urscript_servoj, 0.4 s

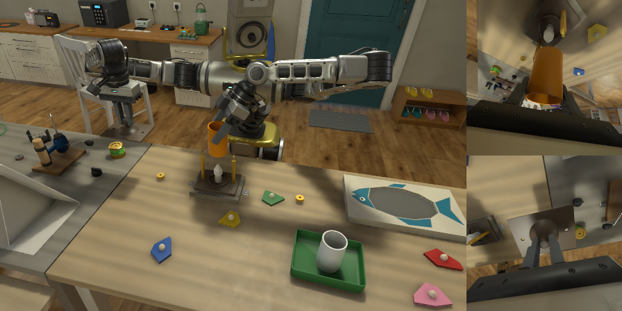R joints 114 70 -85 115 -69 111 -131, 346 -304 215, 0 0 -100, 1 -100 0, 19. L joints 126 34 -99 123 -75 52 28, 358 -18 219, 26 -51 -82, 89 46 0, 57. Torso joints 357. Base. Camera 1050 196 659, -79 -18 -58, -23 97 1
servoj([1.9950, 1.2157, -1.4766, 2.0097, -1.2099, 1.9441, -2.2816]) # right
rq_move(211) # right
servoj([2.1942, 0.5965, -1.7298, 2.1449, -1.3012, 0.9143, 0.4858]) # left
rq_move(124) # left
set_torso([0.357])
set_base([0.000, 0.000, 0.0000])

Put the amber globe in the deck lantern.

servoj([1.9965, 1.2155, -1.4756, 2.0096, -1.2085, 1.9456, -2.2806]) # right
rq_move(254) # right
servoj([2.0865, 0.5816, -1.8331, 2.2403, -1.5323, 0.7951, 0.5734]) # left
rq_move(135) # left
set_base([0.000, 0.000, -0.0002])
